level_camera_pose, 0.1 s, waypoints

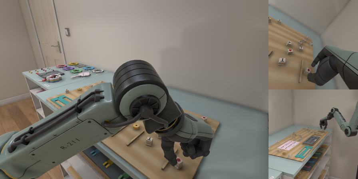R 117 304 268, 5 100 3, 88 -6 46, 14, tips 19 33 148, 21 79 150, 8 53 90, -13 48 80. Base. Camera 1220, 0 40 92, 100 1 0
R529576317505600503588494546014t500500500i500500500m500500500r500500500 B500500500

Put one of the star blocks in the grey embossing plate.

R530580319505600503588494547014m500500499 B501500500
